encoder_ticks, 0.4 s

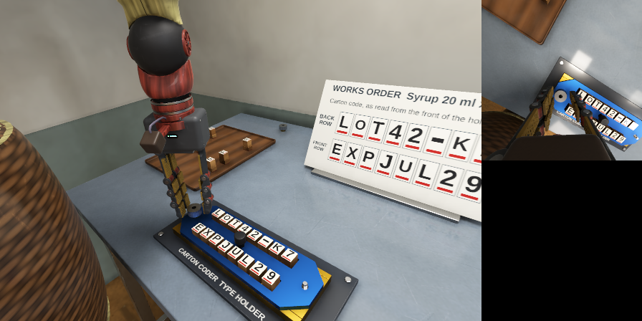R joints 37 26 32 122 -51 0 4, 315 -210 64, 0 0 -100, 18 -98 0, 36. Torso joints 400. Base. Camera -24 -451 370, 81 33 -49, 32 -94 -9
2463,2345,2408,3439,1465,2048,2097,36,400,0,0,2048

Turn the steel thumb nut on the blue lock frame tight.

2462,2347,2404,3442,1177,2050,1784,36,400,0,0,2048
